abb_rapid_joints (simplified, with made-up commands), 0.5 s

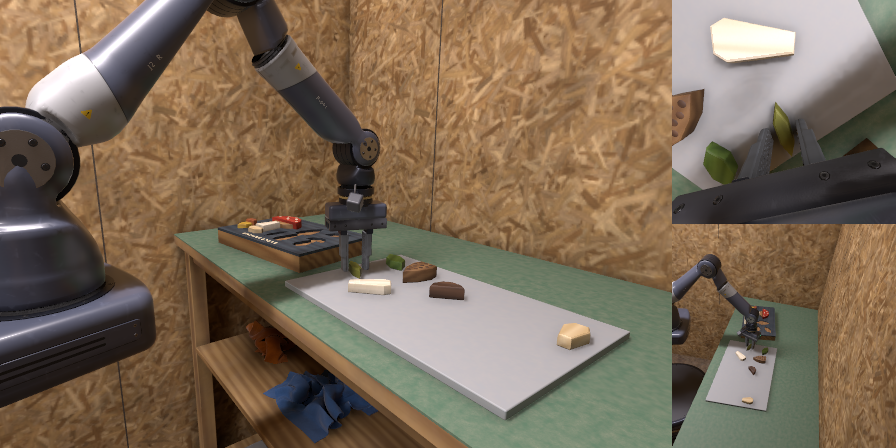R joints 16 52 80 0 48 -69, 543 -135 32, 1 0 -100, -80 60 0, 31. Torso joints 499. Camera -89 -609 286, 75 62 -22, 64 -77 0
MoveAbsJ [15.7,51.9,79.8,0.1,47.9,-68.8], v10, fine, tool0;
g_MoveTo 31.2;
Set_torso [498.9];

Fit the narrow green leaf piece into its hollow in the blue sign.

MoveAbsJ [15.7,51.7,79.6,0.1,48.4,-68.8], v10, fine, tool0;
g_MoveTo 8.4;
